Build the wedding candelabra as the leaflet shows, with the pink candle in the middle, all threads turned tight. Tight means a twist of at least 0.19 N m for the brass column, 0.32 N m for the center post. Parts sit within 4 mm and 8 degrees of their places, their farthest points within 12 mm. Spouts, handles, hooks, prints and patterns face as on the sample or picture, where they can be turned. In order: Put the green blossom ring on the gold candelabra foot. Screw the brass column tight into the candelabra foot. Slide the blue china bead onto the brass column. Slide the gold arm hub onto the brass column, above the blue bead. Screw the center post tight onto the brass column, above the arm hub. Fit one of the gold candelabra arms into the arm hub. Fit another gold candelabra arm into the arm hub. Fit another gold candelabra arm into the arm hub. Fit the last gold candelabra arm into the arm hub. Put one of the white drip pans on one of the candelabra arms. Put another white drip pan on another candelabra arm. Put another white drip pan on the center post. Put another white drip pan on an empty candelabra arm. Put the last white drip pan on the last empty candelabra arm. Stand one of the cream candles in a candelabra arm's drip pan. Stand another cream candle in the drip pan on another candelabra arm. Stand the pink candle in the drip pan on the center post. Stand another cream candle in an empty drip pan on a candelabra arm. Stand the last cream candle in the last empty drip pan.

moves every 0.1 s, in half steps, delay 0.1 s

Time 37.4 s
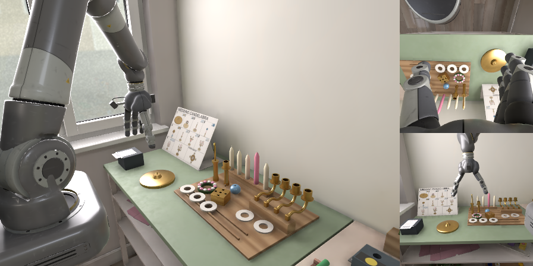C519 R439583491500600500448500585152t500408676i530590678m500590678r470590678e432464406

hold
B500500502
B500500508
B500500516
B500500525
B500500533
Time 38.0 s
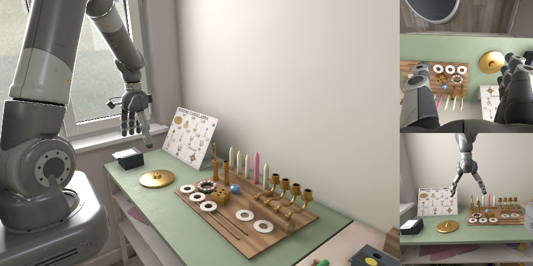C519 R435583492500600500445500583152t500408676i530590678m500590678r470590678e431464407

R497500500 B500500540
B500500547
B500500553
B500500559
B500500564
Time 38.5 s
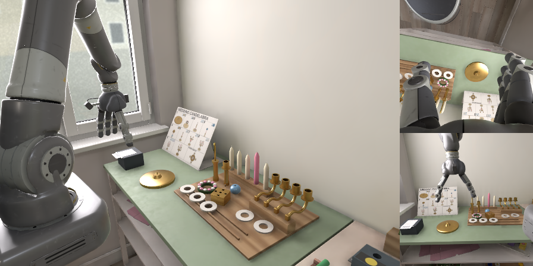C519 R411583496500600500431500573152t500408676i530590678m500590678r470590678e423464411

B500500569
B500500573
R497500500 B500500576
B500500579
B500500581
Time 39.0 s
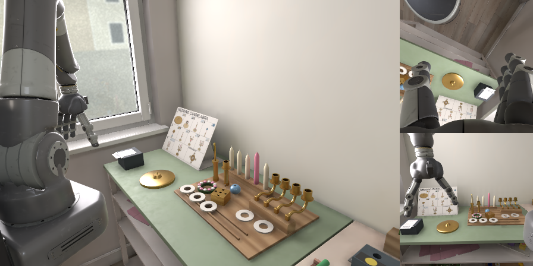C519 R373583493500600500414500551152t500408676i530590678m500590678r470590678e408464415

B500500582
B500500582
B500500581
B500500579
B500500577
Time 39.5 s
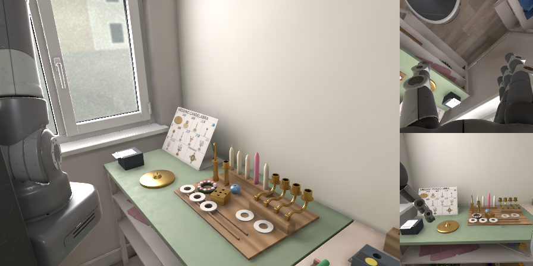C519 R333583478500600500402500522152t500408676i530590678m500590678r470590678e391464414

B500500574
B500500571
B500500566
R501498502 B500500561
B500500555
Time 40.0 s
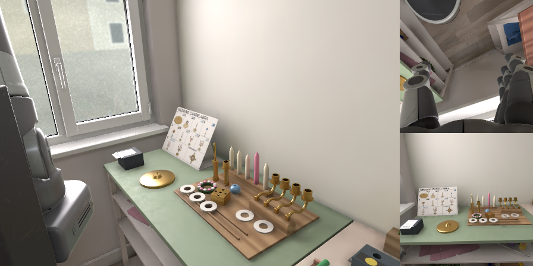C519 R304583455500600500400500495152t500408676i530590678m500590678r470590678e377464409

B500500549
R503500500 B500500542
B500500535
R501500502 B500500527
B500500519
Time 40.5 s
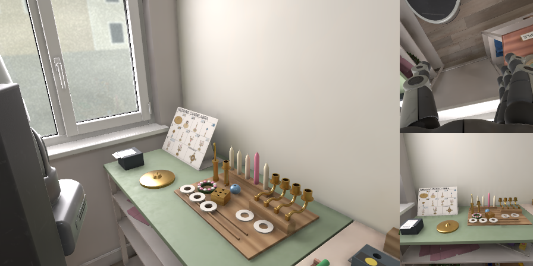C519 R290583437500600500402500478152t500408676i530590678m500590678r470590678e368464404

R501500502 B500500511
B501500502
B506500489
B514500473
R501500507 B523499458
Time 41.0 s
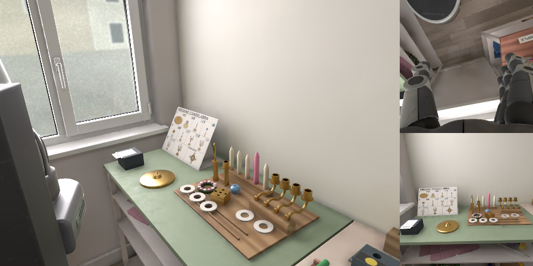C519 R289583438500600500403500478152t500408676i530590678m500590678r470590678e367464404

B530499445
R504500505 B535498437
B537498432
R501500502 B538498432
B536498435
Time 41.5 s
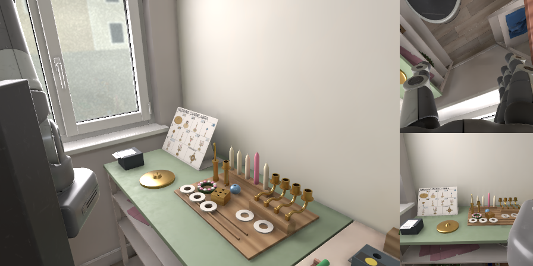C519 R307583480500600500400500500152t500408676i530590678m500590678r470590678e375464426

B532498442
B525499454
R499498496 B518499469
B509499483
R496500495
